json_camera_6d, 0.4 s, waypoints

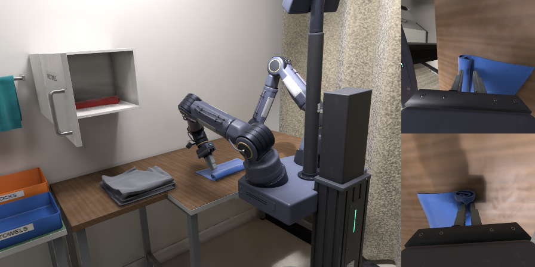R 269 163 1663, -6 90 43, 60 37 -70, 11. L 63 174 1567, 39 90 -21, -47 38 80, 22. Base. Camera 665, -6 -96 -28
{"right": {"position": [0.269, 0.163, 1.663], "rotation": [0.795, -0.215, 0.567, 0.603, 0.373, -0.705], "gripper": 0.011}, "left": {"position": [0.063, 0.174, 1.567], "rotation": [-0.794, 0.214, -0.568, -0.466, 0.384, 0.797], "gripper": 0.022}, "base": [0.000, 0.000, 0.000]}

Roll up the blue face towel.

{"right": {"position": [0.271, 0.166, 1.664], "rotation": [0.796, -0.217, 0.565, 0.603, 0.368, -0.708], "gripper": 0.009}, "left": {"position": [0.068, 0.163, 1.556], "rotation": [-0.795, 0.216, -0.567, -0.554, 0.122, 0.824], "gripper": 0.031}, "base": [0.000, 0.000, 0.000]}
